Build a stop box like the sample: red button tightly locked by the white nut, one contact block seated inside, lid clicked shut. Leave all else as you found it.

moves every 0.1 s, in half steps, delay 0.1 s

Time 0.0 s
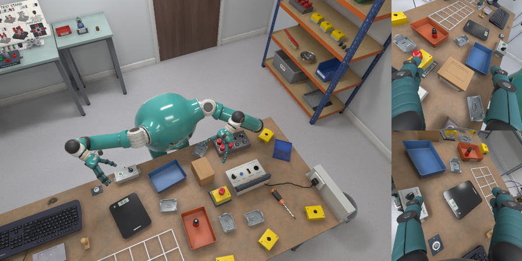C554 R391833424570565471501458409126t500425646i512574647m488574647e337854483 L528829455445560442420481557126t500575645i512426647m488426647e598852519

hold
R500496500 L500496500
R500488500e503504480 L498486501e500484504
R498476501e505502468 L498474501e501470511
R498466501e504490466 L500464500e500458513
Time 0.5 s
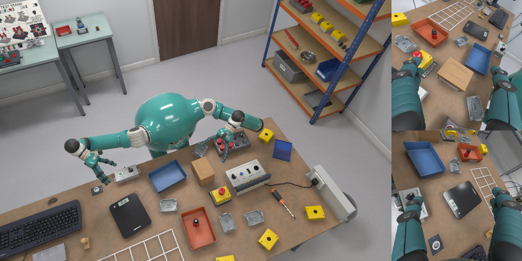C554 R391831424570565471501458409126t500425646i512574647m488574647e337854481 L528827455445560442420481557126t500575645i512426647m488426647e598850519

R501456502500500500500e505478468 L501458502e499452510
R501446502e504468466 L501446502499500498500e498444505
R498446501e504464469 L500444500e498444505
R498452501e503466476 L498450501e498450508
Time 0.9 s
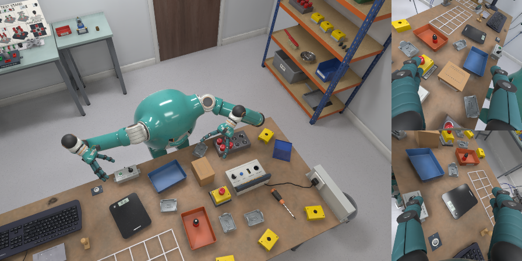C554 R391820424570565471501458409126t500425646i512574647m488574647e338850474 L528816455445560441420482557126t500575645i512426647m488426647e597840521

R500454500499500498500e503466480 L498454501e496452509
R500454500e504466482 L500454500e497452511
R498452501e503462480 L500450500e497450511
R499456503e502462483 L498454501498500501500e495452512
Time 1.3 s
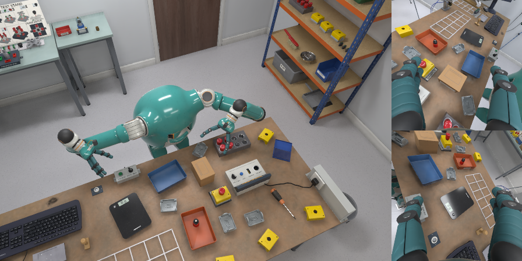C554 R391810424571564470500458409126t500425646i512574647m488574647e339842469 L528806455445560441420482557126t500575645i512426647m488426647e597828522

R501460502498500501500e503466485 L498458501e495456512
R500460500e504468486 L500460500499500498500e495456512
R498460501e504466486 L500460500e494454514
R498458501e504464486 L498458501e492454515
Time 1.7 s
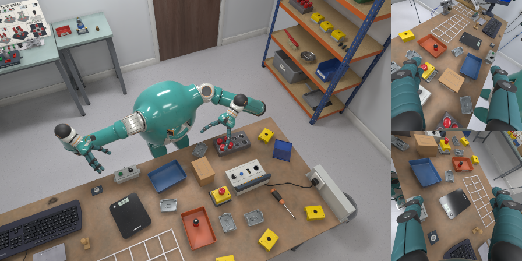C554 R391801424571564470501457410126t500425646i512574647m488574647e340834465 L528796455445559441420483557126t500575645i512426647m488426647e596818525

R498458501e504462486 L499456503e492452518
R500460500e503466489 L501460502e491454521
R500462500e505466488 L500464500e489456522
R500464500e507468487 L501466497e485458524
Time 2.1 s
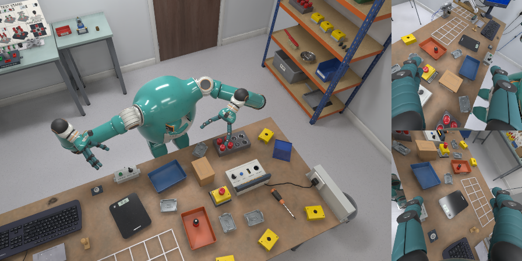C554 R390792425571564470501457410126t500425646i512574647m488574647e341826463 L528787456445560441420483557126t500575645i512426647m488426647e594807528

R502474499e504472495 L503476496501500502500e484462529
R503486496503500501500e503480501 L503492496e488476525
R504498495504500503500 L503504496504500503500e494494510
R503502496 L503508496
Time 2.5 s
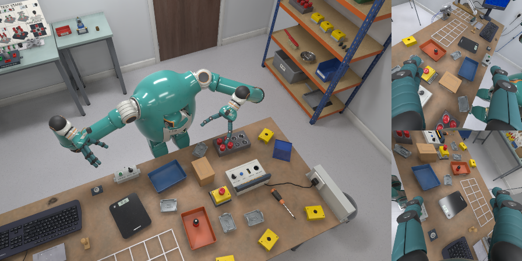C554 R391787424571565471501458409126t500425646i512574647m488574647e342820461 L528783455445559442420482557126t500575645i512426647m488426647e591800534

hold
hold
hold
E580500
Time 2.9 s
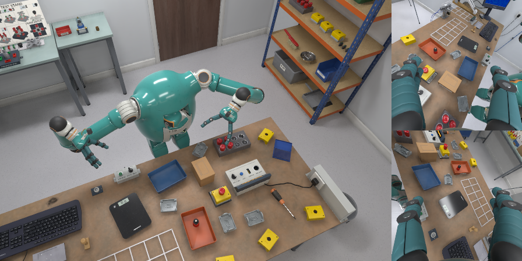C554 R391787424570565471502459409126t500425646i512574647m488574647e342820461 L528784454444560442420481557126t500575645i512426647m488426647e590800534

hold
hold
hold
hold
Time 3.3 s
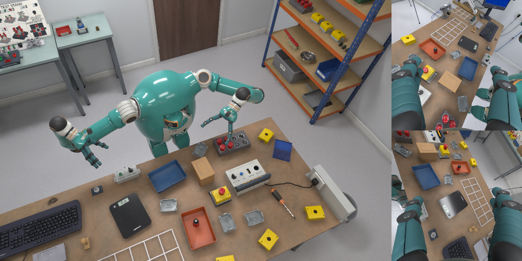C554 R391787424570565471501458409126t500425646i512574647m488574647e342820461 L528784454444560442420481557126t500575645i512426647m488426647e590800534

hold
E501502
L500498500 E506519
E516548
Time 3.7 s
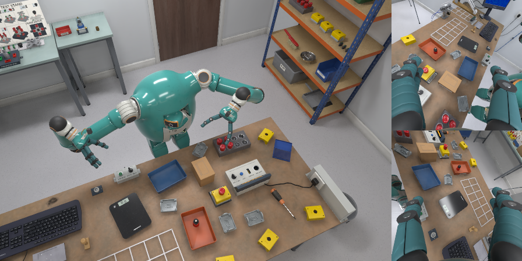C554 R391787424570565471501458409126t500425646i512574647m488574647e342820461 L528784455445560442420481557126t500575645i512426647m488426647e590800534

E526580
E533600
E533601
E526580
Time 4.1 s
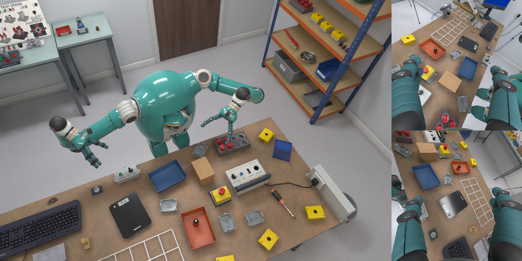C554 R391787424570565471501458409126t500425646i512574647m488574647e342820461 L528784454445560442420481557126t500575645i512426647m488426647e590800534

hold
hold
hold
hold
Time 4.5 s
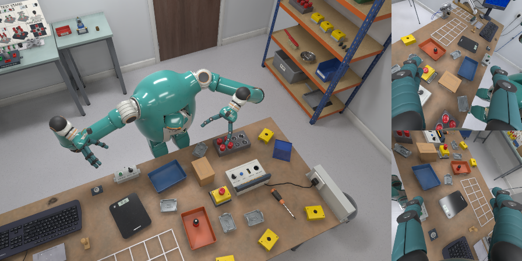C554 R391787424570565471501458409126t500425646i512574647m488574647e342820461 L528784455445560442420481557126t500575645i512426647m488426647e590800534

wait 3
E504500
E523500
E552500
E586500
